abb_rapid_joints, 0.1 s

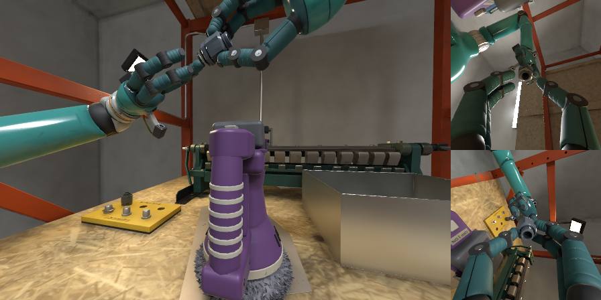R joints 79 65 -34 128 85 -44 30, 418 6 1248, 39 87 -30, 24 22 94, 20, tips 0 -19 145, 12 21 146, -12 16 146. L joints 61 44 -27 83 -17 75 -6, 441 63 1232, -39 -88 28, 87 -25 42, 36, tips 0 27 146, 12 -25 146, -12 -26 146. Torso joints 478. Base. Camera 199 1 1104, 100 1 -1, 1 -100 0
T_ROB_R: MoveAbsJ [78.6,65.3,-34.3,127.7,84.8,-43.6,29.8], vmax, fine, tool0;
T_ROB_R: g_MoveTo 19.8;
T_ROB_R: Set_thumb [0.0,-18.7,144.5];
T_ROB_R: Set_index [11.5,20.8,146.4];
T_ROB_R: Set_middle [-11.5,15.7,145.7];
T_ROB_L: MoveAbsJ [61.4,44.0,-26.5,83.1,-17.1,75.0,-6.3], vmax, fine, tool0;
T_ROB_L: g_MoveTo 35.6;
T_ROB_L: Set_thumb [0.0,27.1,145.6];
T_ROB_L: Set_index [11.5,-25.3,146.2];
T_ROB_L: Set_middle [-11.5,-25.9,146.4];
Set_torso [478.1];
Set_base [0.0,0.0,0.0];

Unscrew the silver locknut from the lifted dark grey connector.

T_ROB_R: MoveAbsJ [78.0,64.7,-33.6,127.6,85.0,-44.2,43.1], vmax, fine, tool0;
T_ROB_R: g_MoveTo 5.3;
T_ROB_R: Set_thumb [0.0,4.3,133.6];
T_ROB_R: Set_index [11.5,-1.9,136.6];
T_ROB_R: Set_middle [-11.5,1.2,139.9];
T_ROB_L: MoveAbsJ [60.3,42.0,-23.0,83.4,-20.5,75.5,-17.3], vmax, fine, tool0;
T_ROB_L: Set_index [11.5,-25.5,146.1];
T_ROB_L: Set_middle [-11.5,-26.0,146.5];
Set_base [0.1,0.0,0.0];
